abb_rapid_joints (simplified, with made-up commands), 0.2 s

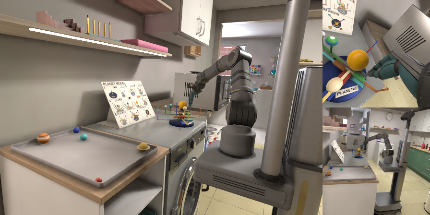R joints 78 29 33 90 -22 29 19, 418 -411 136, 10 6 -99, 59 -81 1, 0, tips 11 34 105, 16 41 105, 5 37 57. Torso joints 526. Base. Camera -19 821 348, 46 -87 -18, -88 -48 5
MoveAbsJ [77.6,28.7,33.1,89.6,-21.6,28.9,18.7], v10, fine, tool0;
g_MoveTo 0.0;
Set_thumb [11.1,33.6,105.0];
Set_index [15.7,41.1,105.0];
Set_middle [5.1,36.6,56.9];
Set_torso [525.8];
Set_base [0.0,0.0,0.0];

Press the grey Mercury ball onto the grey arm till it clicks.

MoveAbsJ [77.4,29.2,32.7,89.9,-21.9,28.8,18.9], v30, fine, tool0;
Set_thumb [13.3,42.3,102.6];
Set_index [16.0,33.4,102.3];
Set_middle [5.1,36.6,56.8];
Set_torso [525.0];
Set_base [0.0,-0.2,0.0];
